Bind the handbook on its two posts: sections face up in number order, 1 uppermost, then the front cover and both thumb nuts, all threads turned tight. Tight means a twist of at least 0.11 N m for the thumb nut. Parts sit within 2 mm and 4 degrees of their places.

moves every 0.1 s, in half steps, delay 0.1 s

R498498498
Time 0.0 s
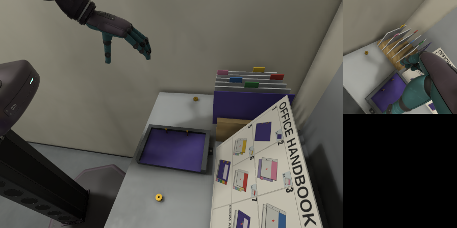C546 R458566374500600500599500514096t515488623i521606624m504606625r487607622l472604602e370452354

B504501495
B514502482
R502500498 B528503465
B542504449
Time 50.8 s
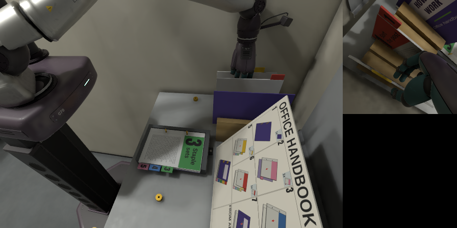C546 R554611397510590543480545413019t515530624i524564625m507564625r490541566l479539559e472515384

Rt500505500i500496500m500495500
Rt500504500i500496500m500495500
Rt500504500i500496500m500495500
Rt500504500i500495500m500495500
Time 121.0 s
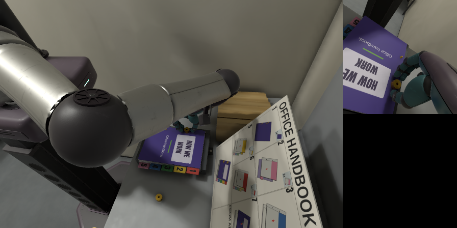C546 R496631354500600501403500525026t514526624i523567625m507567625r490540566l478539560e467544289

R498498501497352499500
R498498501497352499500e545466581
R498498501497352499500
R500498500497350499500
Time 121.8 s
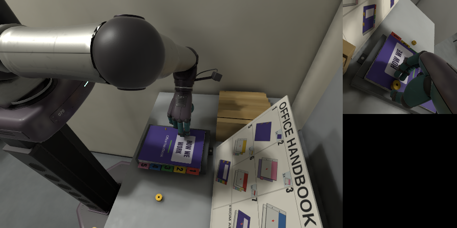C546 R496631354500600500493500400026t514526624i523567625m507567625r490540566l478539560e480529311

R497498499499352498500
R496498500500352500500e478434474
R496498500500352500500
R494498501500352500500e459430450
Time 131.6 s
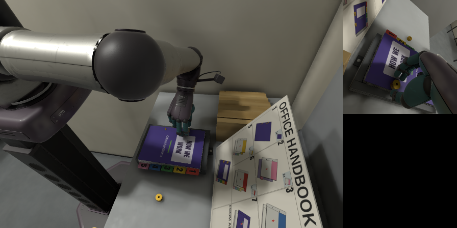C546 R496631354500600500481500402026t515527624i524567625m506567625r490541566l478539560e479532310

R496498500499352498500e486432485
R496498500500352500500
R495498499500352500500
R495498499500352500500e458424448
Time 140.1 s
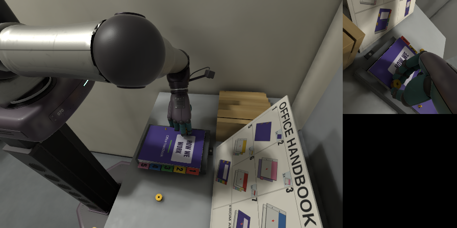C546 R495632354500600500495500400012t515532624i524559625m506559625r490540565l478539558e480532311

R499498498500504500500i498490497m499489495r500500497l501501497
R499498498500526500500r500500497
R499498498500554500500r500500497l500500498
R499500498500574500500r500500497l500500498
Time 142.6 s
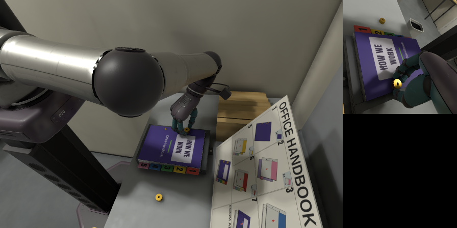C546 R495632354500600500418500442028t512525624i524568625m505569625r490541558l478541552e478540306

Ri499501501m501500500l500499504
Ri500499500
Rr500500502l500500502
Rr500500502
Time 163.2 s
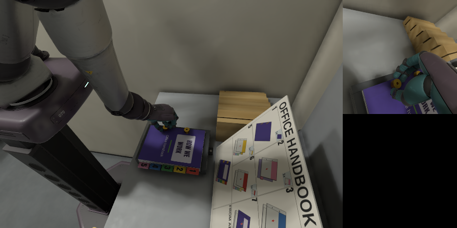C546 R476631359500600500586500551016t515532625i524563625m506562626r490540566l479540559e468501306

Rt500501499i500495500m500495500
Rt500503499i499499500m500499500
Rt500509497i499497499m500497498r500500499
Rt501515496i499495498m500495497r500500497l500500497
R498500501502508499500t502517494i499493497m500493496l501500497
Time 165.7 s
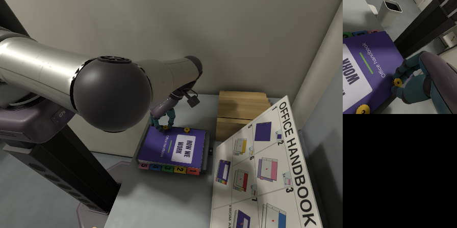C546 R476632359500600500400500493011t516534625i524561625m506560625r490542556l478542551e470540292

R497498499500650500500
R497500499502650499500
R497500499503650501500
R497498499502648499500
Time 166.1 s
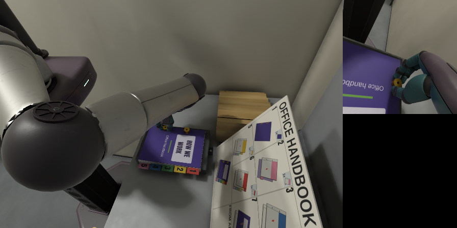C546 R476632359500600499421501561011t516534625i524561625m506560625r490542556l478542551e458541279

R498498501502642499500
R498500501502634499500
R498500501503616498500
R497500502503592498500
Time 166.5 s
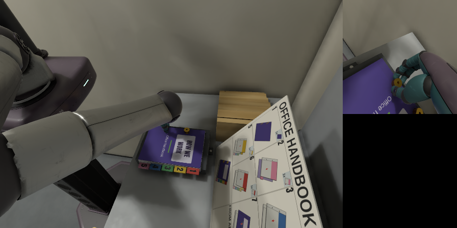C546 R476632358499600498498502600011t516534625i524561625m506560625r490542556l478542551e445528269

R494500506504570500500e593330631
R496498505503558501500e605344668
R499498503502556499500
R501498502501562497500
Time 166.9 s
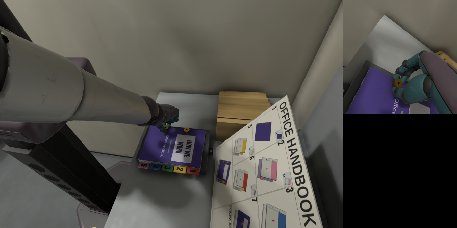C546 R475632359498600501538500592011t513534625i523559625m505560625r490542556l478542551e459503290

R501498502498580497500
R503498501497596499500t504515495i499495499m500495499e561480633
R502500499496584498500t501507498i500498499m500498499
R501500497495554499500t499500500i500501500m500501500
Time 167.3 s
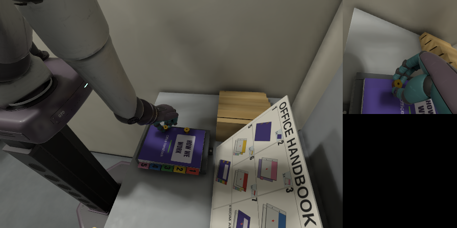C546 R476632359499600502575499567012t514532625i523559625m505559625r490542556l478542551e469498310

Rt500498500i500503500m500503500e516500539
Rt500496500i500505500m500505500
Rt501493499i500508500m500507500r500498502l500499501
Rt501494499i500506500m500504500r500498506l501498505
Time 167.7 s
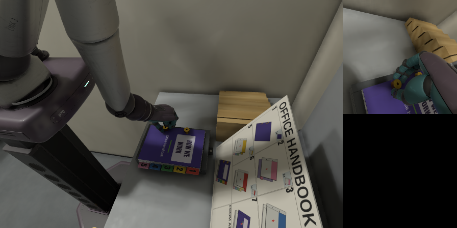C546 R476632359500600500585500553020t513529625i524563625m506564625r490542556l478542551e471498315

Rt501498499i500503500m501502500l500499503
Rl501498503
R497494499500494500500t501501500r500500502l501498503
R497490499502486499500t501501500r500500502
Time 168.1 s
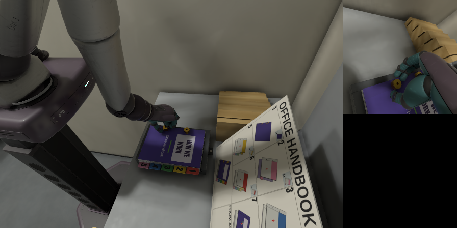C546 R476632359500600500584500554027t514525624i524568625m506567625r490540562l479539555e471498315

R498488501502460499500r500500502l500500502e471490445
R498492501502430499500r500500502e454500404
R498494501502408499500r500500502l500500501e437518368
R497498495500408500500r500500502l500500501
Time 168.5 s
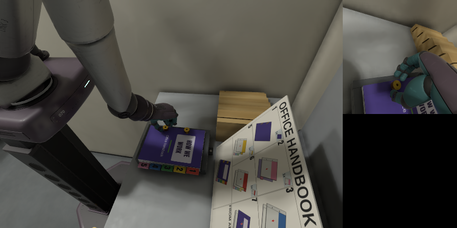C546 R476630360500600501569499572027t515526624i524568625m507567625r490540564l479539558e465497304

R498500492497418499500l500500501
R503502489496428498500e384648301
R507500489498434497500e386672328
R508496491501422497500
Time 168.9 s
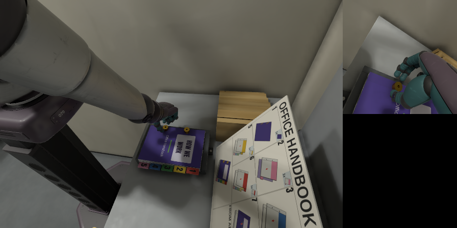C546 R475631360499600500534500594027t515526624i524568625m507567625r490540566l478539559e455507283

R504494495502402499500e455652438
R500494500503380501500
R499496503501364502500
R498496504501356502500
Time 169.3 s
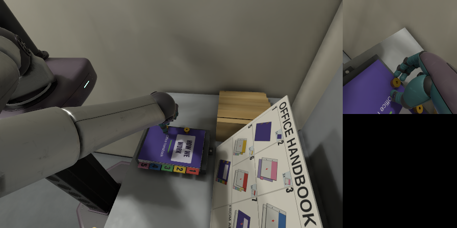C546 R476631358501600499475501597027t515526624i524568625m507567625r490540566l478539559e447536269

R498498504501352502500
R498498504499352503500
R498498504499352503500
R498500504498352501500
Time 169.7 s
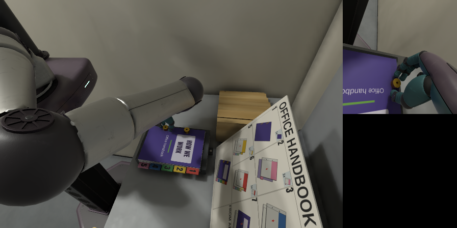C546 R476630358500600501413500549027t515526624i524568625m507567625r490540566l478539559e463540283

R497500502498352501500e585486615
R497500502497350499500
R498498501497350499500
R498498501497350499500e550468598
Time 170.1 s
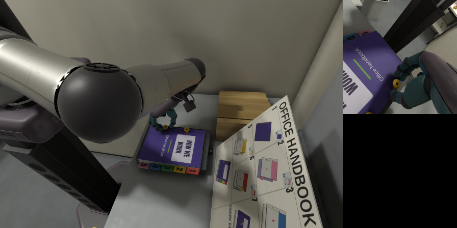C546 R476630359500600501405500469027t515526624i524568625m507567625r490540566l478539559e475537300

R498498501497352499500
R498498501496352498500
R498498501498352497500e521458569
R497498499499352498500
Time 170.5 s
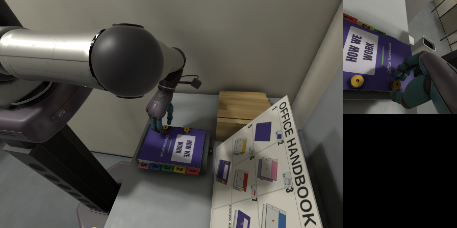C546 R476630359500600501449500414027t515526624i524568625m507567625r490540566l478539559e480533310

R497498499499352498500
R497498499499352498500e500442532
R497498499499352498500
R496498500499352498500e488434503
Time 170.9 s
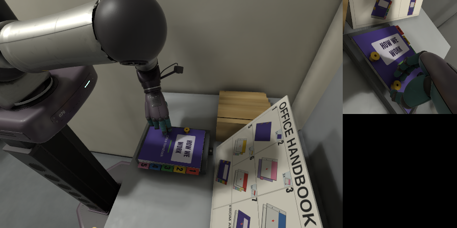C546 R477631359500600500538500408027t515526624i524568625m507567625r490540566l478539559e481522318

R495496499500352500500
R495496499500352500500e467424468
R495496499500352500500
R493498500500354500500
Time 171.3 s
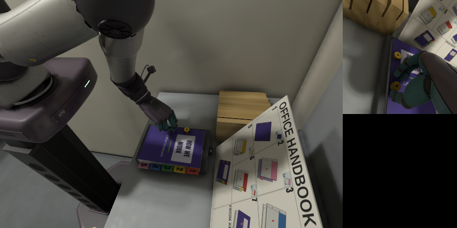C546 R477630359500600500594500466027t515526624i524568625m507567625r490540566l478539559e477510315

R493498500500354500500e440430429
R493498495500374500500
R492500491500416500500
R494500490500456500500
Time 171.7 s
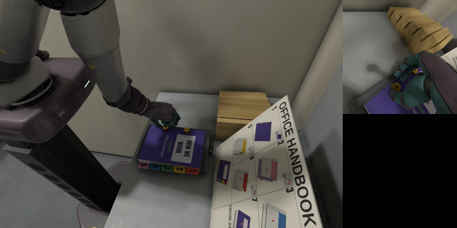C546 R477630360500600500591500540027t515526624i524568625m507567625r490540566l478539559e468501306

hold
hold
hold
R497504499
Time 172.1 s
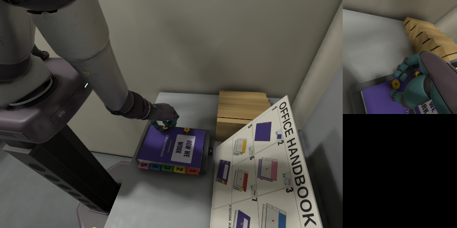C546 R476630359500600500586500551027t515526624i524568625m507567625r490540566l478539559e467500304

R496510500
Rt500504500i500496500m500496500
R496506500
Rt500504500i500496500m500496500
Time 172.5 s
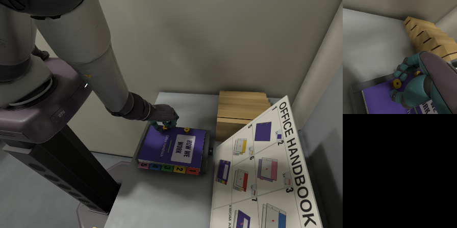C546 R476632359500600500586500551023t515528624i524565625m507565625r490540566l478539559e468502303

Rt500504500i500496500m500495500
Ri500496500
Rt500504500i500496500m499500500
Rt500502500i500499500m500499500
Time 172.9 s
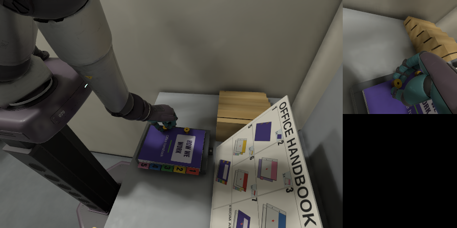C546 R476632359500600500586500551015t515532625i524561626m506562626r490540566l478539559e468502304

Rt500507498i499498499m500496498r500500498l500501499
Rt501509497i499496499m500494498r500500497l501501497
Ri499496498
R500498500500526500500t501509498i499495499m500493498r500500497l501501497
R501498502500570500500r500500497
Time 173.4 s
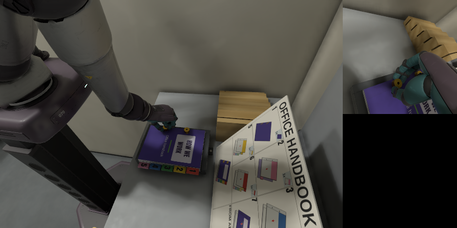C546 R476632359500600500587500549013t515533624i524561625m506560625r490540563l479540556e468503304

R501500502500612500500i499495499r500500497l500500498
R500500500500636500500t501512497m499495498r500500497l500500498e556572565
R496500498497646499500t502515495l500500498
R496500498496648500500t503516495m499495498r500501497l500501498e545586546
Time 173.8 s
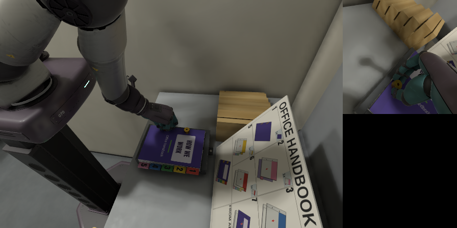C546 R476632359500600502599500485013t514531625i523559625m506559625r490540559l479540553e476511313

R495500499496650500500t503516495i500496499l500501498
R495500499498650501500i499495498m500494497
R496498500498650501500r499501499l500501499e516578504
R496498500498650501500
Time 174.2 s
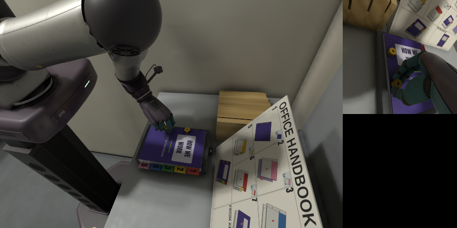C546 R476632359501600501564500423012t516533624i524559625m506559625r490541557l478541551e480521317

R496498500498650501500
R496498500499650503500t500514495r500501499e494564466
R497498499501650502500
R497498499501650502500
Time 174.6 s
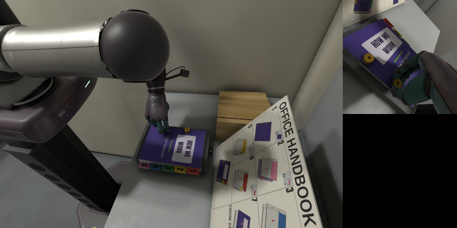C546 R476632359500600500486500401012t516533624i523560625m506559625r490542556l478542551e481532315

R497498499500650500500e471550431
R497498499500648500500
R497498499500648500500
R499498498500648500500
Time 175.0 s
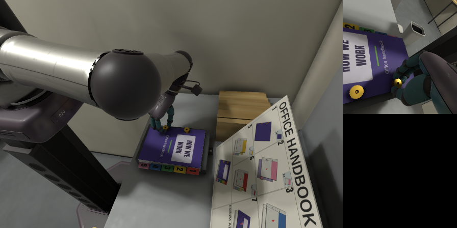C546 R476632359500600499412500453012t516533624i523560625m506560625r490542556l478542551e475542301

R499498498501648502500e428528392
R499498498503648501500
R499498498502650499500e399526385
R499498498502650499500
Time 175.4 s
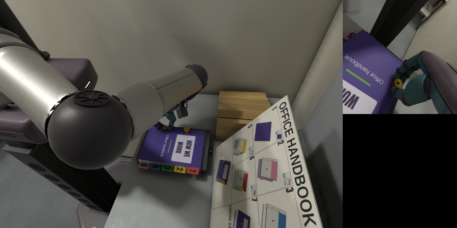C546 R476632359500600499406500534012t516533624i523560625m506560625r490542556l478542551e463545284

R499498498500650500500
R499500498502648499500
R499498498502642499500t499513496r500501500
R499498498502630499500
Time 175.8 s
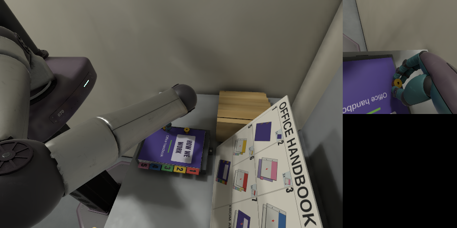C546 R476632359500600499453501588012t516533624i523560625m506560625r490542556l478542551e449545272

R499500498502618499500
R498500501502594499500
R498500501502570499500e531384530
R493500504503548501500e567364567
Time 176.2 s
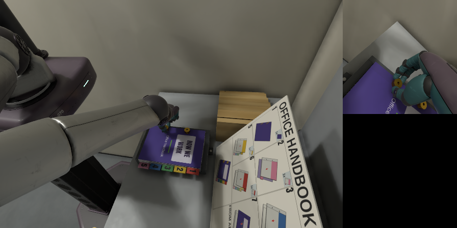C546 R476632358500600500518500598012t515533624i523560625m506560625r490543556l478542551e442530267

R488500507504536502500e609332631
R493498504501534502500e617334666
R500498500499534498500e601368666
R503498498498536497500t505514496
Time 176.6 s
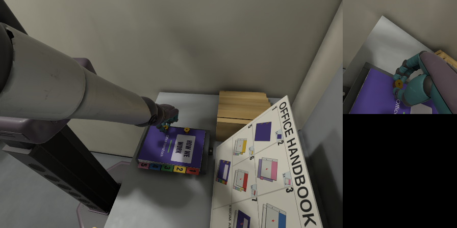C546 R475632359498600502536499593012t511532624i523558624m506560625r490543556l478542551e454510281

R503498498498536497500
R502498499499544498500
R501498502497566499500
R500498500497588499500t502513496i500496499m500494498
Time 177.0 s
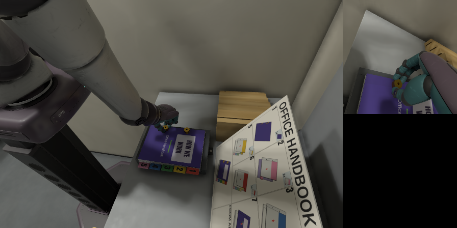C546 R476632359499600502560499580012t514532624i523559625m506559625r490543556l478542551e465499302

R501498497495580499500t501506498i500498499m500498499
Rt500501500i500501500m500501500
R498500497496522498500t500498500i500503500m500503500
Rt500496500i500505500m500505500
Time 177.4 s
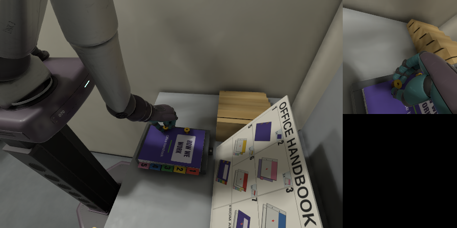C546 R476632359500600501583500555015t514531624i524560625m506560625r490543556l478542551e470498312

R497500499500502500500t500495500i500506500m500506500r500499502l500499501
Rt501497500i500506501r500498506l500499503
Ri500503501r500499504l500499504
R497498499r500497504l501497504
